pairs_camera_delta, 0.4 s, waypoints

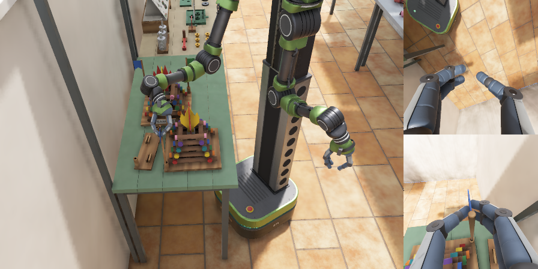R -185 -5 1568, -6 97 -23, -100 -6 1, 0, tips 0 -8 144, 12 5 146, -12 5 146. L 544 126 1429, 4 71 70, 85 35 -39, 20, tips 0 19 145, 12 -17 146, -12 -18 147. Base. Camera 2203, -4 -71 -71

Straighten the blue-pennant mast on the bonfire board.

R: position x=+2 y=-4 z=-4 rotation rx=+0.1 ry=+0.1 rz=-0.1 thumb thumb_x=+0 thumb_y=+19 thumb_z=-10 index index_x=+0 index_y=-16 index_z=-8 middle middle_x=+0 middle_y=-19 middle_z=-10 | L: position x=+0 y=+0 z=+0 grip=+1 thumb thumb_x=+0 thumb_y=+0 thumb_z=+0 index index_x=+0 index_y=+0 index_z=+0 middle middle_x=+0 middle_y=+0 middle_z=+0 | base forward=+0 left=+0 turn_left=+0.0
